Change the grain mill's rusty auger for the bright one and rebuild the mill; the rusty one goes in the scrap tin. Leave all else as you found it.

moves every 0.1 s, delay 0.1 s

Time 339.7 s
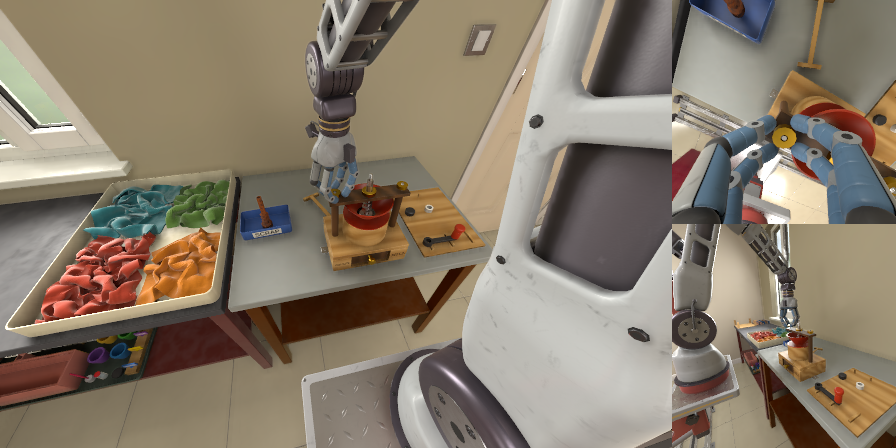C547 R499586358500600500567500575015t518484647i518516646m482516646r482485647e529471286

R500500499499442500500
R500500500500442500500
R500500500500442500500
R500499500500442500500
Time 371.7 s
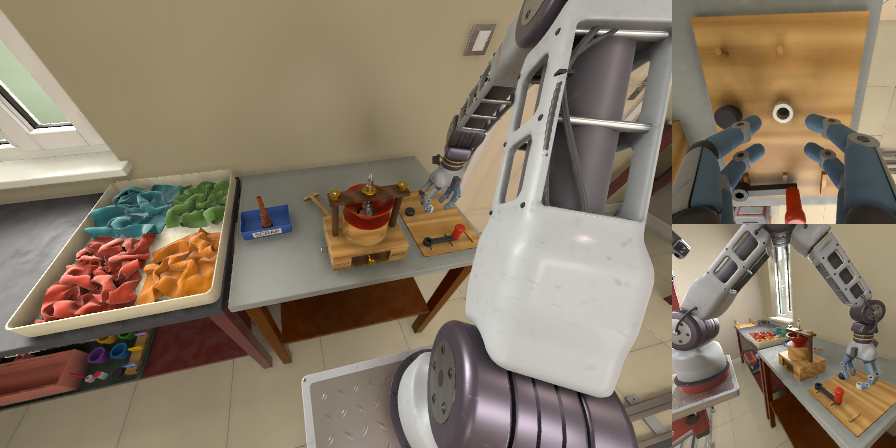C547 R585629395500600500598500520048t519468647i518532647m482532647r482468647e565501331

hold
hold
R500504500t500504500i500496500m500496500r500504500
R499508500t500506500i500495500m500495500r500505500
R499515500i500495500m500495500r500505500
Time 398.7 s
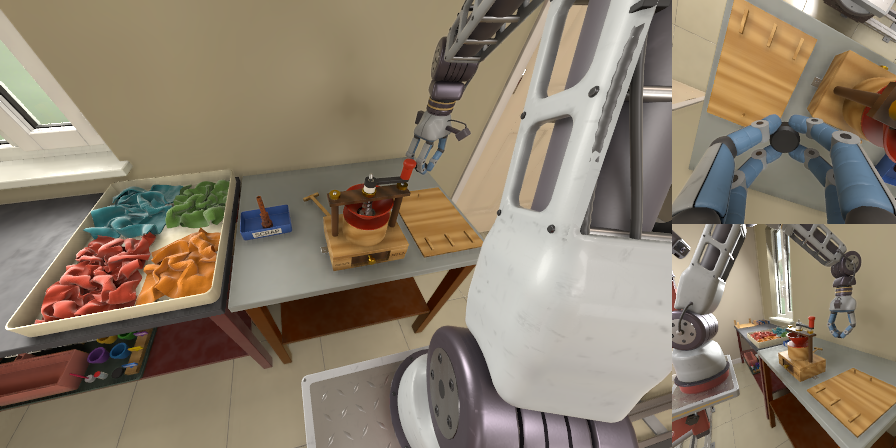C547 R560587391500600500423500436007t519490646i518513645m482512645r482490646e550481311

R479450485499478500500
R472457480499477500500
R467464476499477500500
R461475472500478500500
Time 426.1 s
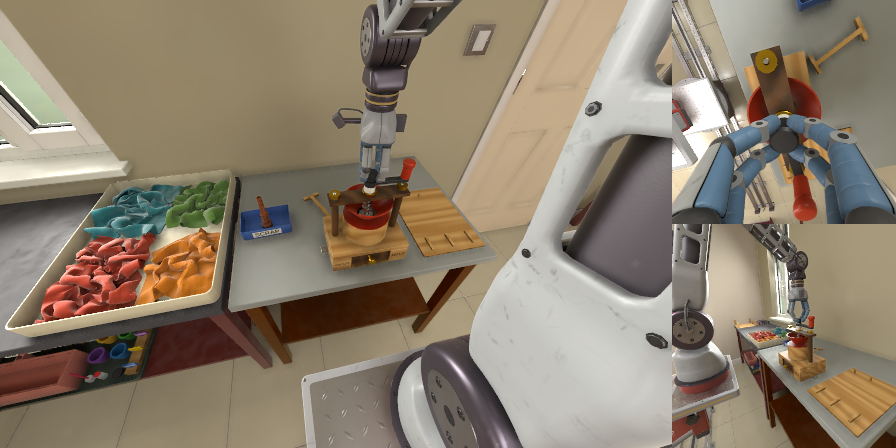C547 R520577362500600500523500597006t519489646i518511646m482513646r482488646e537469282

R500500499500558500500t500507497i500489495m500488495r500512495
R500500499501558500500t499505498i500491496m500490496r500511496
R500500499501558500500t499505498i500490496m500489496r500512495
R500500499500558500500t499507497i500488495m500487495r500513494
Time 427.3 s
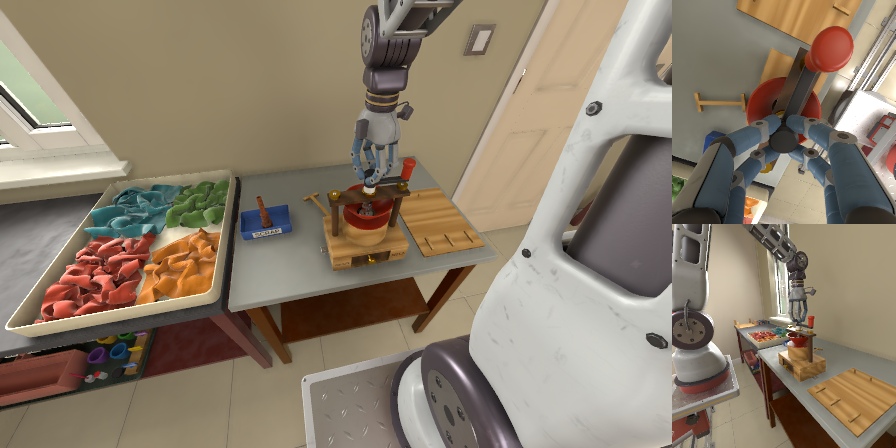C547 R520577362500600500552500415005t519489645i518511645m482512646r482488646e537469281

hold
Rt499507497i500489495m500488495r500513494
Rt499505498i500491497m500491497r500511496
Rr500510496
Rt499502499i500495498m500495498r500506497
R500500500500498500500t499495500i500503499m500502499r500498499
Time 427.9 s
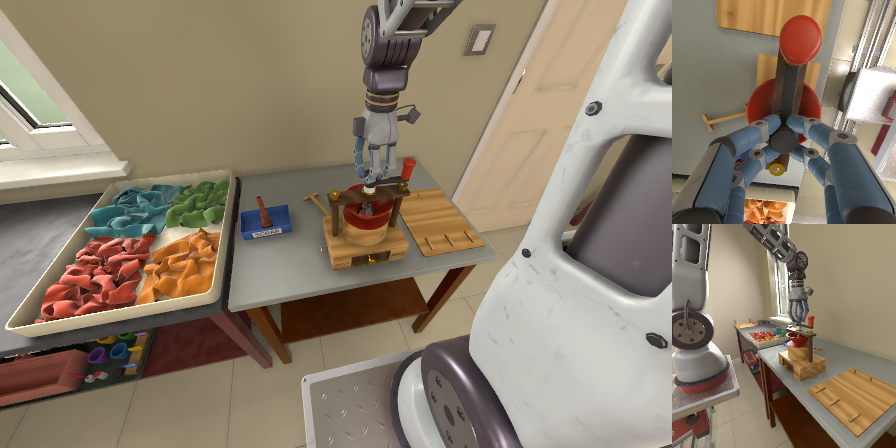C547 R520577362500600500536500407006t519489646i518511646m482512646r482488646e537469282

R500500500500496500500t499491501i500509501m500508501r500493501
R500500500500495500500t499491501i500510501m500508501r500492501
R500499500500490500500t500493501i500509501m500508501r500492501
R500500500500481500500t500497500i500504500m500504500r500496500
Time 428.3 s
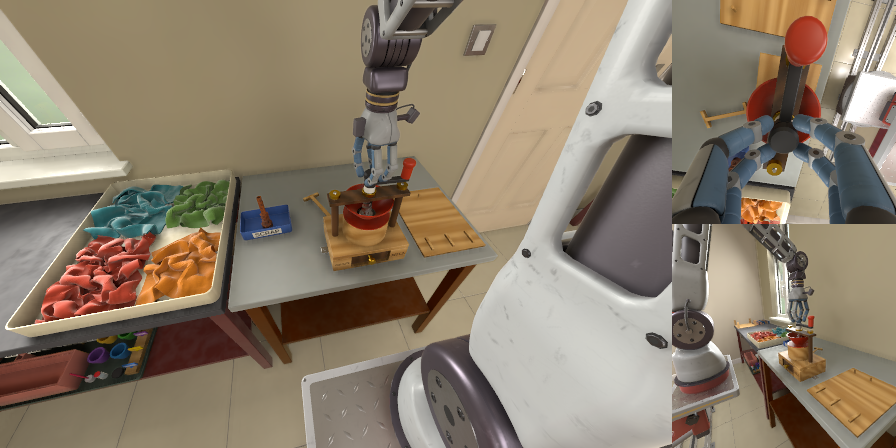C547 R520577362500600500544500410025t518479646i518520646m482520647r482480647e537469281

R500500500500466500500t501500500i500501500m500501500r500499500
R500500500500452500500t500501500i500499500r500501500
R500500500500444500500m500499500
R500500500500442500500
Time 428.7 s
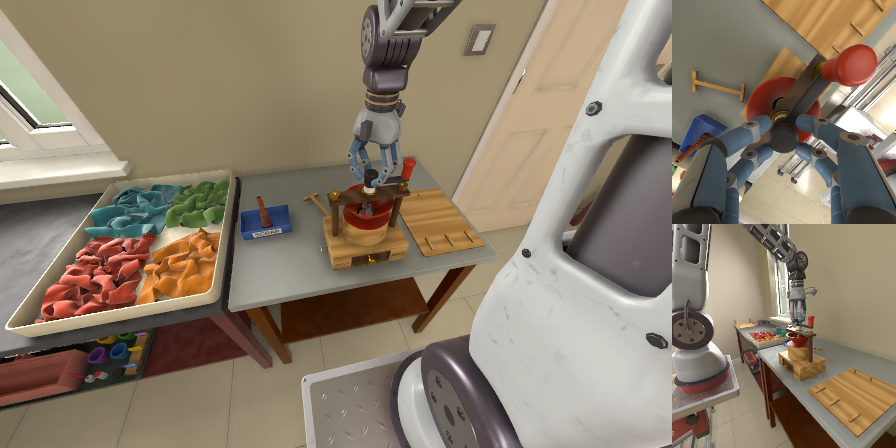C547 R520577362500600500583500444026t519479646i518521646m482521647r482479647e537469282

R500500500500442500500
R500500500500442500500
R500500500500442500500
R500500500500442500500
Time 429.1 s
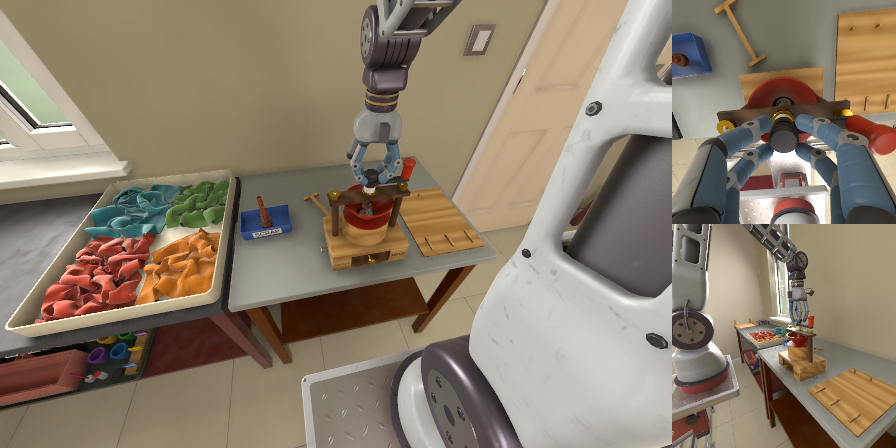C547 R520577362500600500597500524025t518479646i518521646m482521647r482479647e537469281

R500500500500442500500
R500500500499442500500
R500500500499442500500
R500500500500442500500
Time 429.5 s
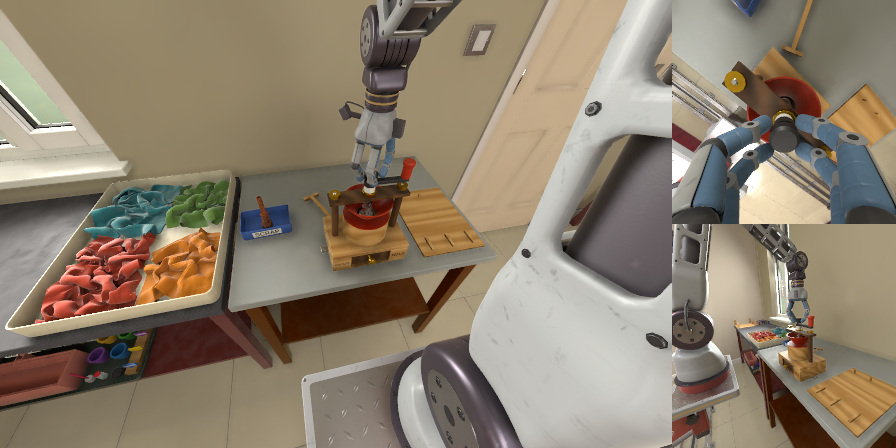C547 R520577362500600500538500593025t518479647i518521646m482521647r482480647e537469282

R500500500500442500500
R500500500500442500500
R500500500500442500500
R500499500500442500500
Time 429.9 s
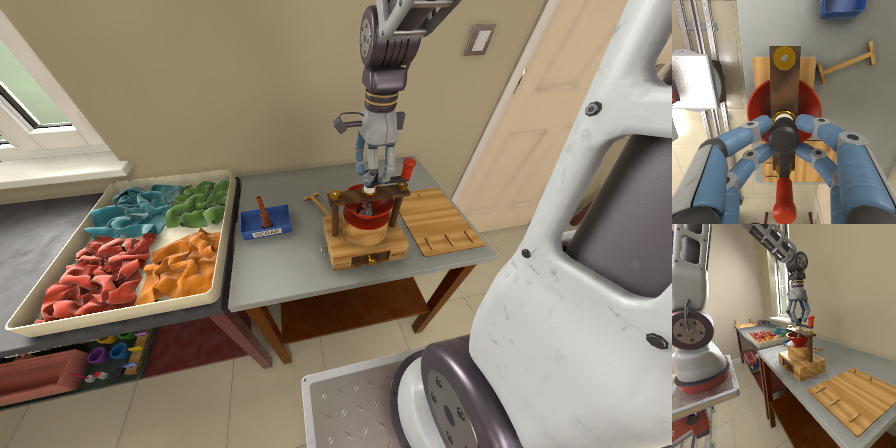C547 R520577362500600500466500594025t518479647i518521646m482521647r482480647e537469281

R500500500499442500500
R500500500499442500500
R500500500500442500500
R500500500500442500500
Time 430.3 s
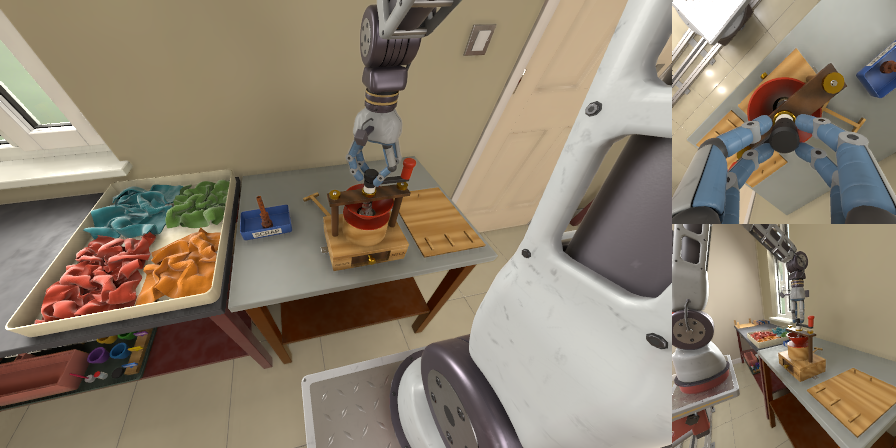C547 R520577362500600500408500538025t518479647i518521646m482521647r482480647e537469281

R500500500500442500500
R500500500499442500500
R500500500500442500500
R500500500500443500500
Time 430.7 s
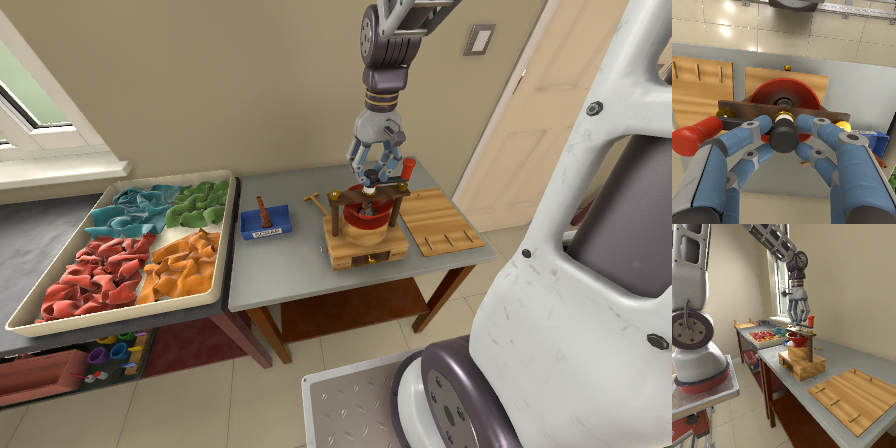C547 R520577362500600500415500448025t518479647i518521646m482521647r482480647e537469281

R500500500500443500500
R500500500500443500500
R500500500500446500500
R500500500500453500500
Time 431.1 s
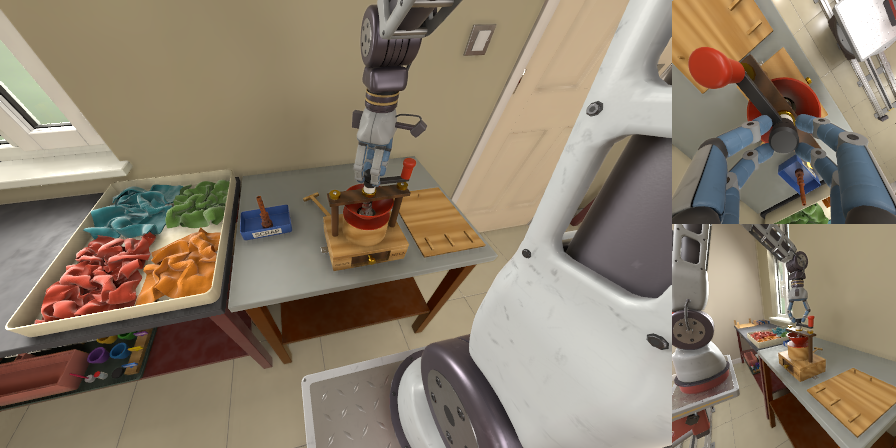C547 R520577362500600500469500405025t518479647i518521646m482521647r482480647e537469281

R500500500500471500500
hold
hold
hold
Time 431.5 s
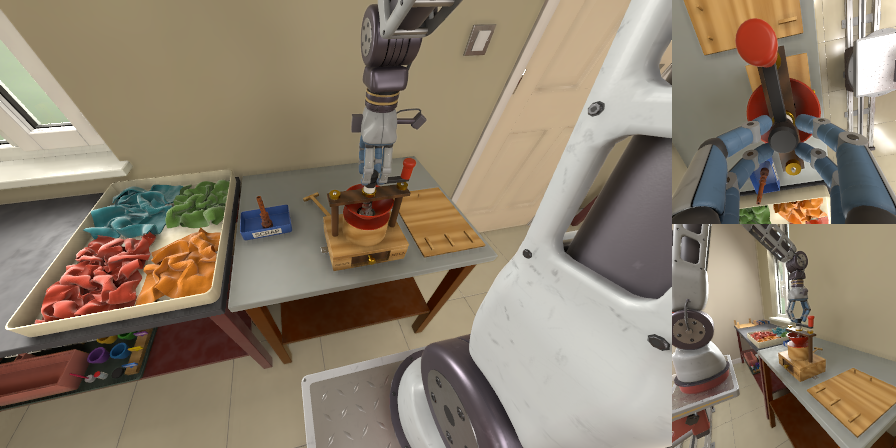C547 R520577362500600500504500400025t518479647i518521646m482521647r482480647e537469281

R500500500500502500500t500503500i500497500m500496500r500504500
R499500500500505500500t500505500i500496500m500495500r500505500
R499500500500511500500i500496500m500495500r500505500
R500500500500518500500t500505500i500496500m500495500r500506500
R501500500500534500500t501500500i500496500m500495500r500505500
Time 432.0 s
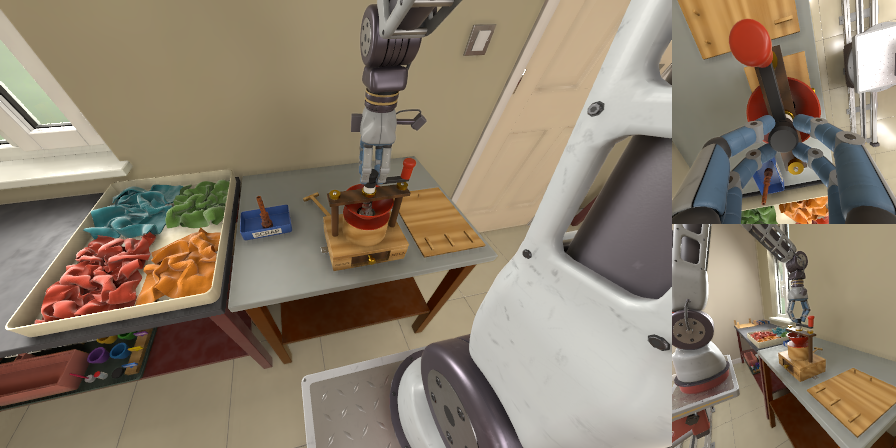C547 R520577362500600500496500400019t518483647i518518646m482516647r482484647e537469281

R500500500500549500500t500499500i500496500m500495500r500501500
R500500500500556500500t500501500i500499500m500499500r500501500
R500500500500558500500t500506498i500494498m500494497r500508497
R501500500500558500500t500511496i500488495m500488494r500514494
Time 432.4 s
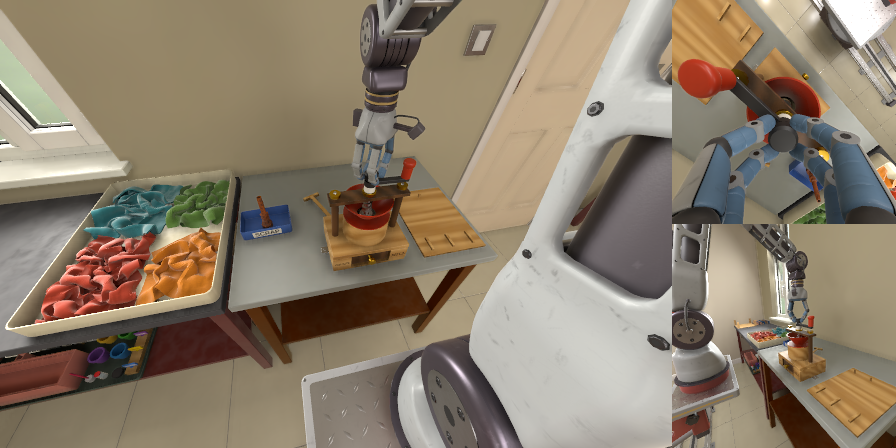C547 R520577362500600500439500421015t519483647i518515647m482513647r482486647e537469281

R501500499500558500500t500512495i500484493m500483492r500518492
R501500499500558500500i500484493
R500500499500558500500
R500500499500558500500t499508497r500515493
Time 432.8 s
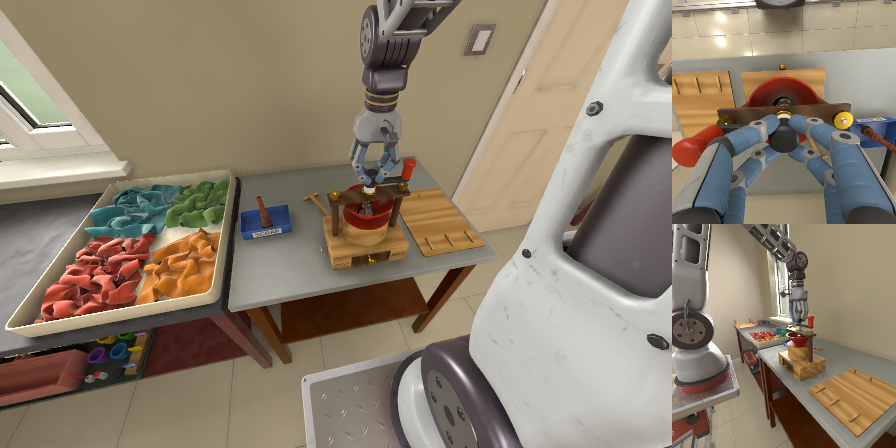C547 R520577363500600500400500503009t519488645i518513646m482511646r482489646e537469281

R500499499500558500500m500486494
R500499499500558500500
R500500499500558500500
R500500499500558500500
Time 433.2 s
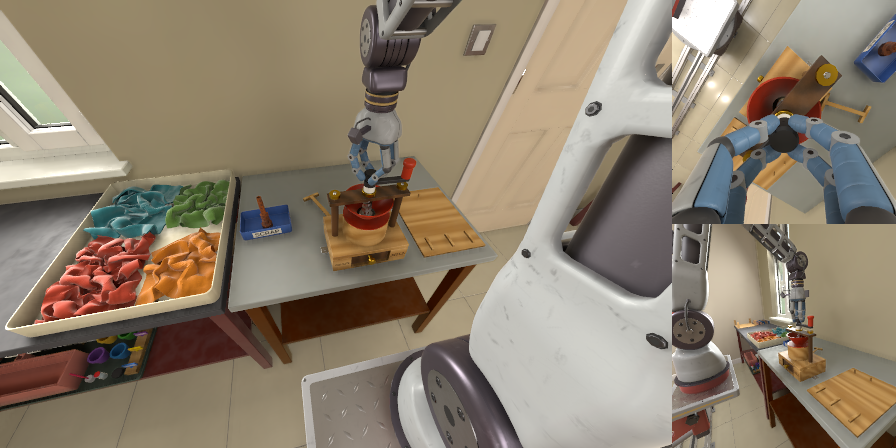C547 R520577362500600500435500576009t519488646i518513646m482511646r482489646e537469282

R500500499500558500500
R500499499500558500500
R500499499500558500500
R500500499500559500500
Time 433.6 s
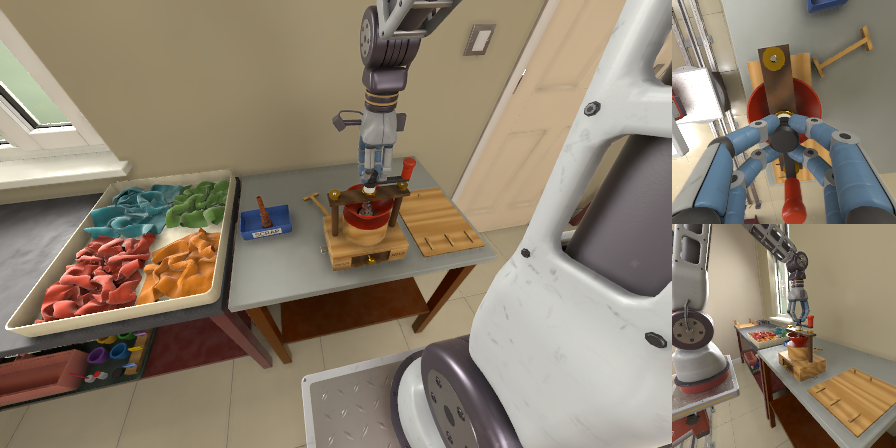C547 R520577362500600500512500599009t519488646i518513646m482511646r482489646e537469282

R499500500500559500500
R499499500500558500500
R500499500501558500500
R500500500501558500500
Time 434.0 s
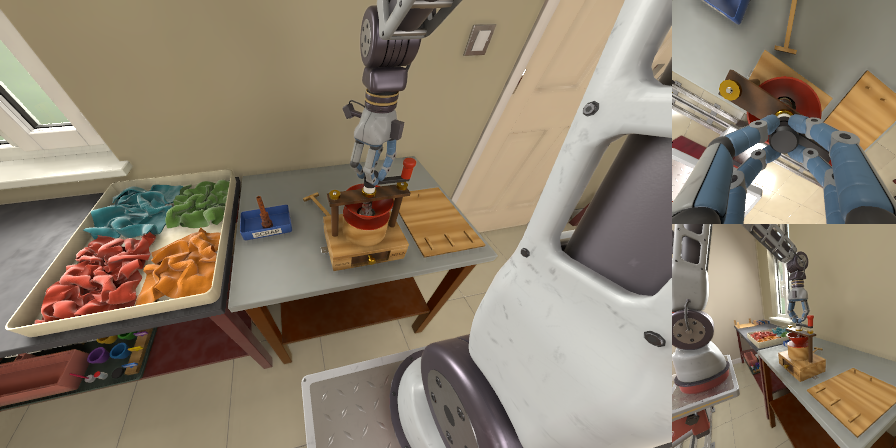C547 R520577362500600499576500565009t519488646i518513646m482511646r482489646e537469282

R500500500500558500500t499506497i500488495m500488495r500513494
R499499500500558500500t499505498i500491496m500491496r500510496
R499499500500558499500
R500500500500558500500i500490496m500490496r500511496
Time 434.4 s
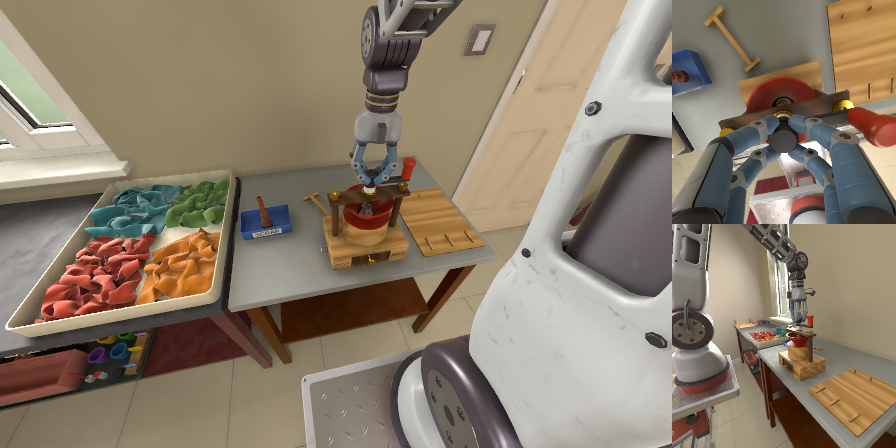C547 R520577362500600500599500488010t519487646i518513646m482511646r482489646e537469282

R500500500500558500500t500508497i500488495m500487495r500512495
R500500500500555500500t500510496i500486494m500486494r500512494
R501500501500549500500t500512495i500485494
R501499500500531500500m500490496r500510495
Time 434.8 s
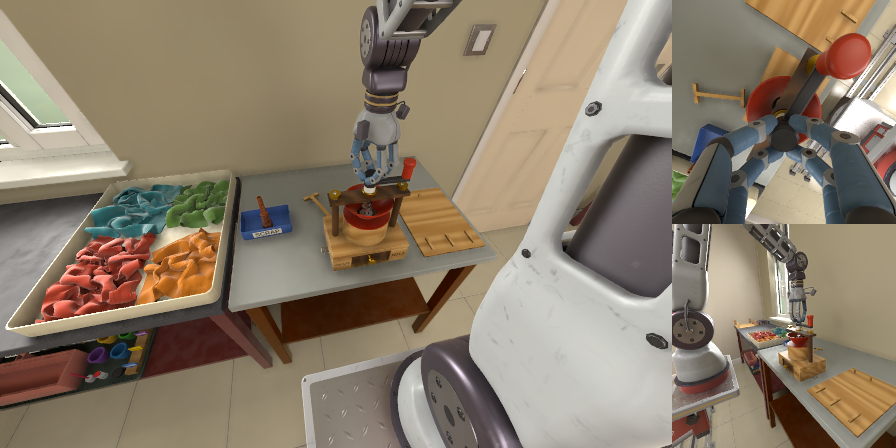C547 R520577362500600500560500420012t519486646i518513646m482509645r482492645e537469281

R501499500
Rt499512495
R501499500500501500500i500487494m500488494r500512494
hold
hold
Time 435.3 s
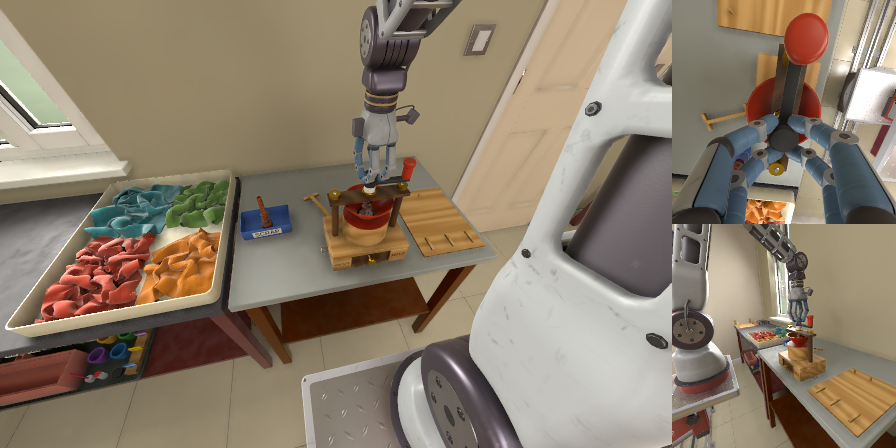C547 R520577362500600500536500407010t519487646i518512645m482508645r482492645e537469281

R501500500t499510496m500489495
Rt499506497i500492496m500494497r500507496
Rt499499499i500501499m500504500r500496499
Rt499494500i500507501m500511501r500489501
Rt499493501i500508502m500512502r500488502
Rt499494501i500508502m500511502r500490502
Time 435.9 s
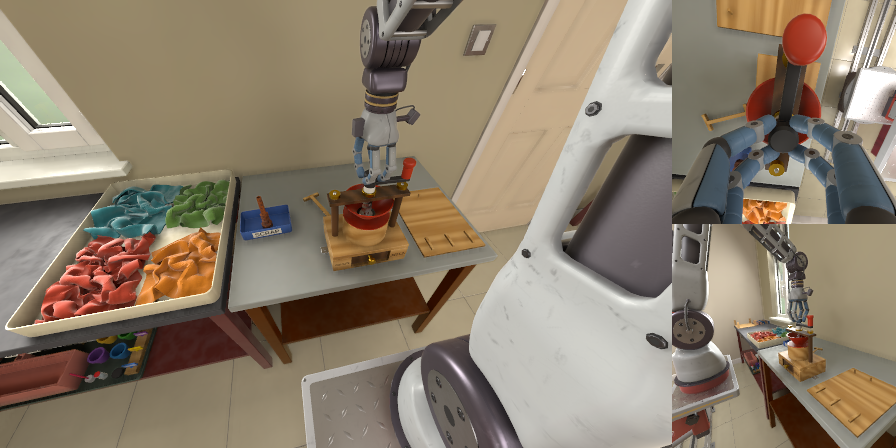C547 R520577362500600500536500407020t519481646i518517646m482517646r482483646e537469281

Ri500504501m500505501r500495501
Rt500499500i500501500m500501500r500499500
R500499500t500499500i500502500m500501500r500499500
R500495500t500496500i500505500m500504500r500496500
R500488500t500492500i500508500m500508500r500492500
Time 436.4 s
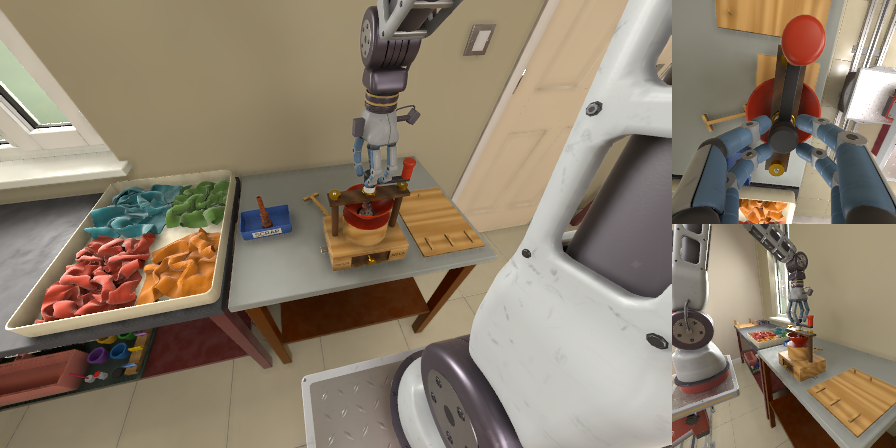C547 R520577362500600500536500407027t518478647i518521647m482522647r482478647e537469281

R500477498500497500500t500490500i500510500m500510500r500490500
R501468494500493500500t500489500i500511500m500511500r500489500
R504466484500482500500t500491500i500510500m500510500r500490500
R506468473499471500500
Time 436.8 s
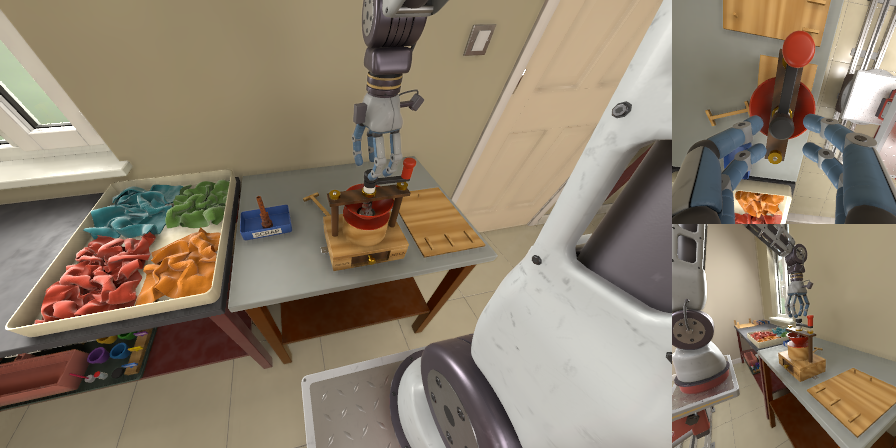C547 R521566360500600500543501410051t518466647i518533647m482533647r482467647e538467273

R507474465499463500500
R508481463500460500500
R507488466500464500500
R506492473499471500500
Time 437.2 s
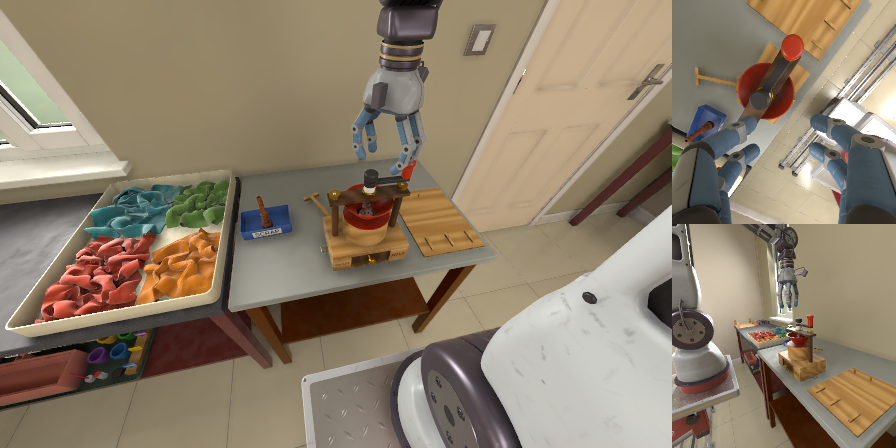C547 R524557346500600501583501444059t518462647i518538647m482538647r482462647e542466256

R504495482499480500500
R502497489500487500500
R501499495
hold
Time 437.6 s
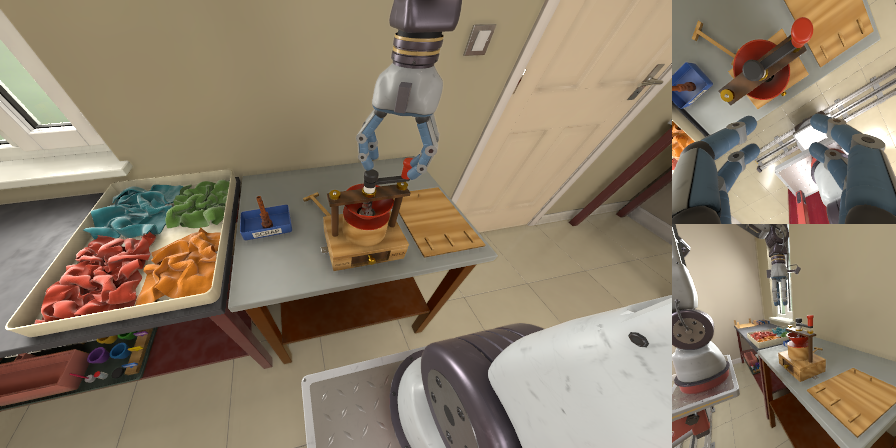C547 R525555339500600501595501467060t518462647i518538647m482538647r482462647e543466250

R500500500499500500500
hold
hold
hold
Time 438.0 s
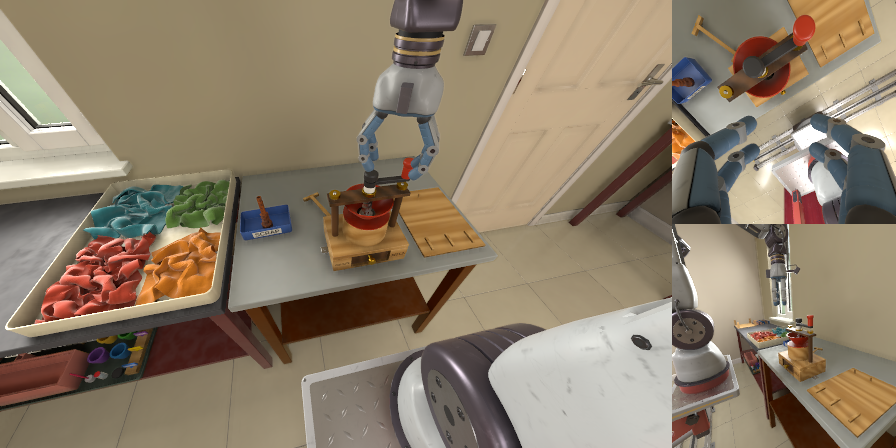C547 R525555339500600500595500468060t518462647i518538647m482538647r482462647e543466250

hold
hold
hold
hold
